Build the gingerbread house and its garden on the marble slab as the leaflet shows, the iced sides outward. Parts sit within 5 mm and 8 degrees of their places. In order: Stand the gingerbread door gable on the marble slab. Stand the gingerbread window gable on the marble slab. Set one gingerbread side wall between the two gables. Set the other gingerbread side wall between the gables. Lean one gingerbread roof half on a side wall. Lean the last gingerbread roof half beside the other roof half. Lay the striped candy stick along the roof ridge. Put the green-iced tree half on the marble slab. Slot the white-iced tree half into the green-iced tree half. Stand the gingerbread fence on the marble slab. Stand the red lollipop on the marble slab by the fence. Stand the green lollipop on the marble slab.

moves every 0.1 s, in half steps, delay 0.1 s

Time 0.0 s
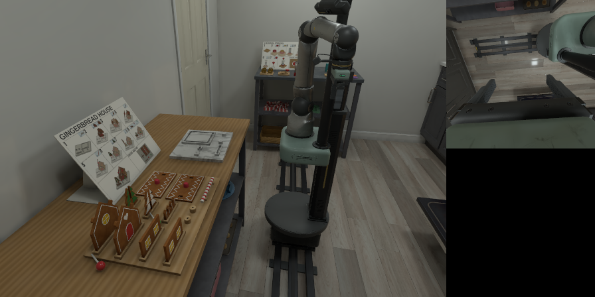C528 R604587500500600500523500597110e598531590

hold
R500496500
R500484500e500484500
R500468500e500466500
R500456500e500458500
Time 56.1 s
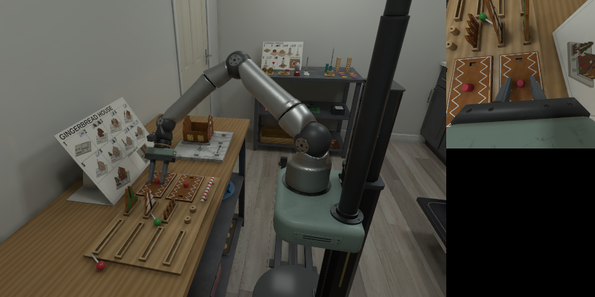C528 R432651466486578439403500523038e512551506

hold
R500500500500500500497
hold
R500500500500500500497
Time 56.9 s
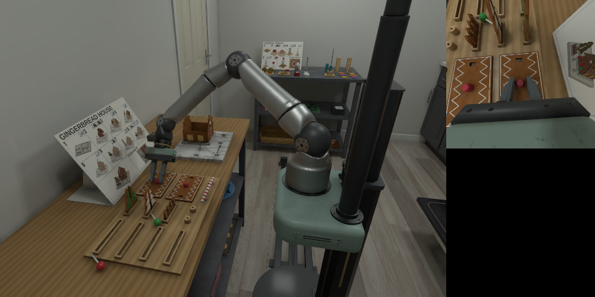C528 R432651466486578439403500523026e512551506

hold
R500500500500500500497
hold
R500500500500500500497
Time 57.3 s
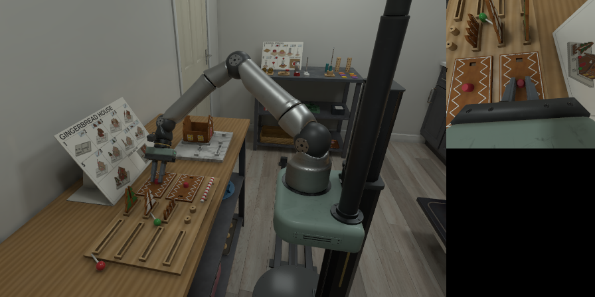C528 R432651466486578439403500523019e512551506

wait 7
R500488500
R503476505500502498500
R507470520501508496500
R513466540500514494500
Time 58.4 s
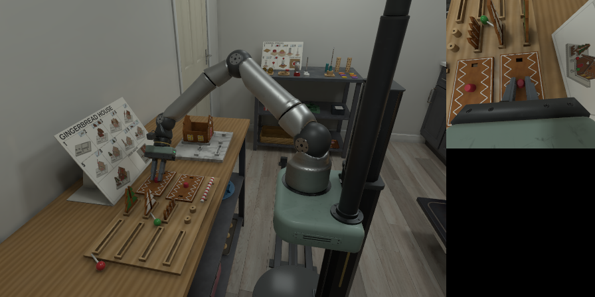C528 R432648466486578440403501523019e513549506

R519456563497522489500
R525446581496530484500
R530442594494536482500
R533440599492538482500
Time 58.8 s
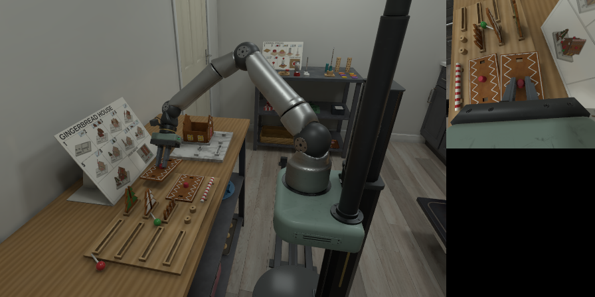C528 R437637482482579441410511542019e524540507

R536442604490540481500
R534442603490540481500
R533444605488540483500
R534444603485540484500
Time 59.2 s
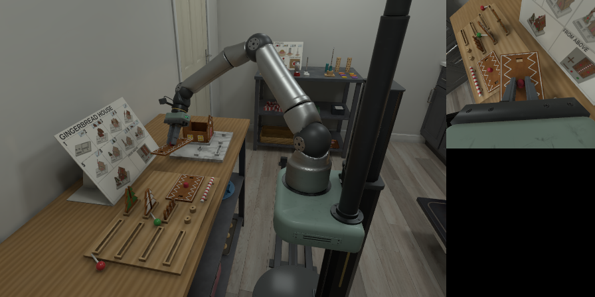C528 R444624505475578442430526566019e533535508

R533442605484540488500
R532442603482540489500
R532444603480540489500
R531444605482540491500
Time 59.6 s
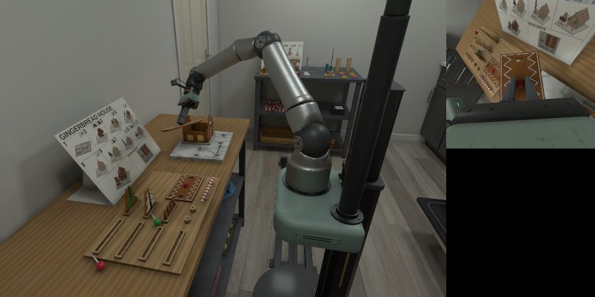C528 R451612526465574442453540579019e539535510

R531442605481540493500
R531442605479542495500
R529452604478542497500
R529468604479540501500
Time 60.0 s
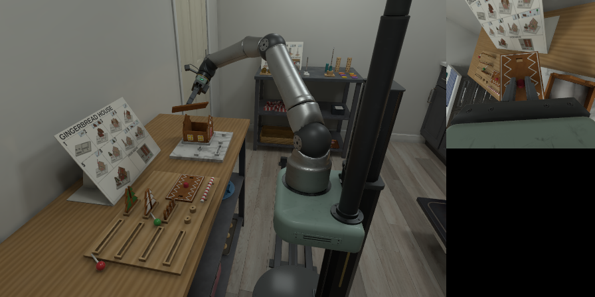C528 R458600549452568445482554582019e544538516

R527504598483536502500
R524540586485532502500
R519574571487528503500
R516594558489522503500
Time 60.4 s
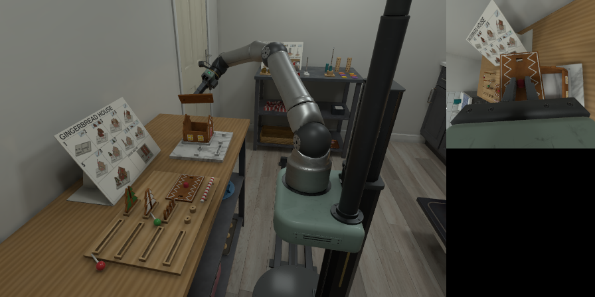C528 R464602573435559452506566575019e549550526

R512588544491516504500
R509570531495512503500
R504548509498508501500
R500530494
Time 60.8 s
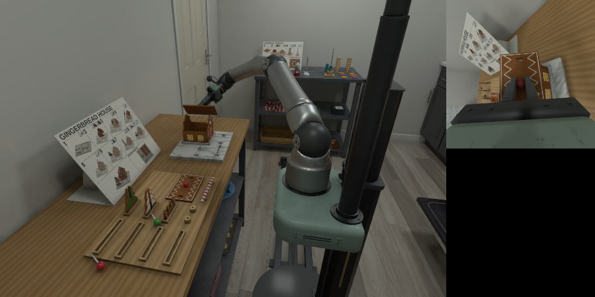C528 R467620581429555456512571570019e551559531

R498514491
hold
hold
hold
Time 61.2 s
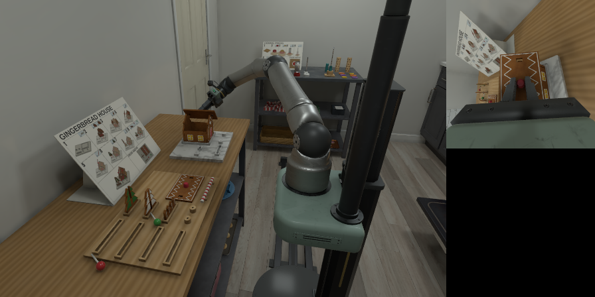C528 R467622580429555457513571569019e551559531

hold
R499504496500502500500
R500508494
R498508491
R498510491
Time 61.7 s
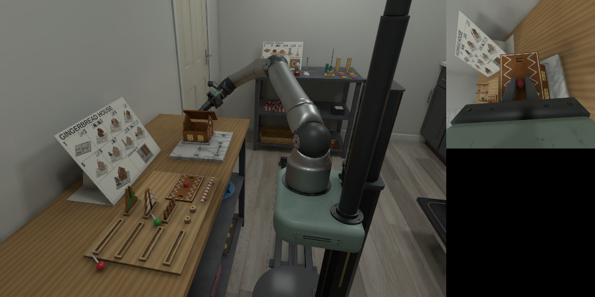C528 R467624579428555458514571569019e551558531

R499510489
R499510489
R498506493
hold
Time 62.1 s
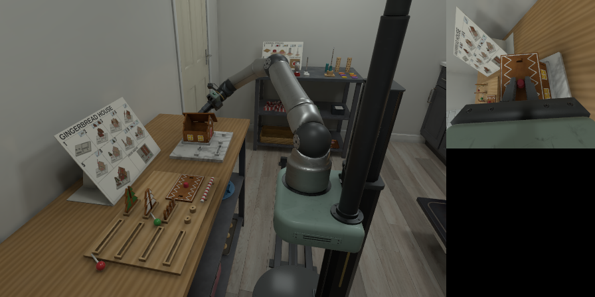C528 R466626577428555458514571569019e552557531

hold
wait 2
R500500500500500500515
hold
hold
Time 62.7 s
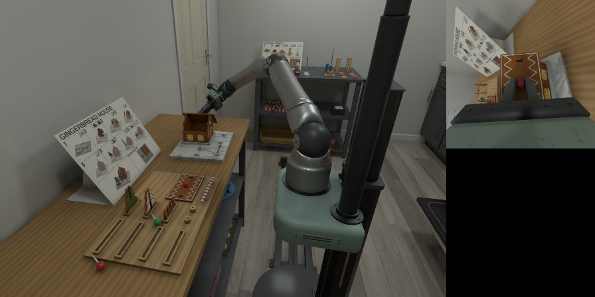C528 R466626577428555458514571569034e552557531

hold
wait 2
R511492505
R524484512
R536472521
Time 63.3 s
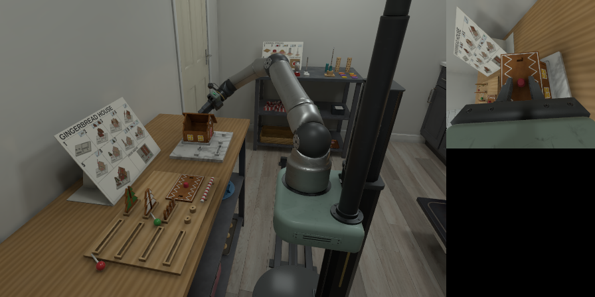C528 R469624578428555458514571569034e553557531

R542462521500502500510
R531456502503506497500
R511456474504510493500
R493454445505518487500
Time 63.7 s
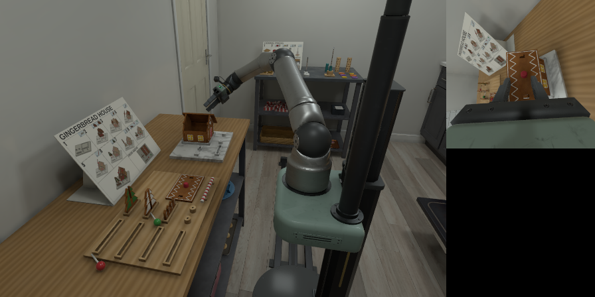C528 R475615578428558462518569570044e557548526

R487454420509526482500
R484470401510532478500
R484494393506534475500
R486518391505536472500
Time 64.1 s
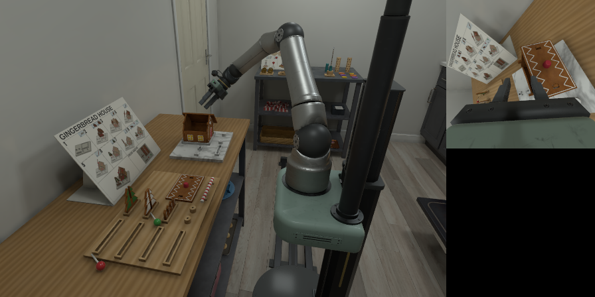C528 R471609558432571482545560566044e556523503

R487532389505534472500
R487536389503534472500
R489536390501534473500
R489534390499534473500
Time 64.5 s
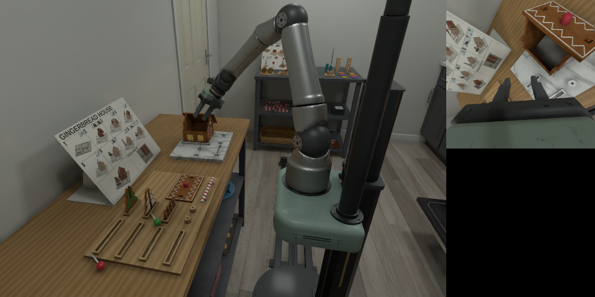C528 R468616533445584501572546551044e551512481

R488534394499534473500
R487532398496532476500
R490530401493532478500
R489530396494532476500
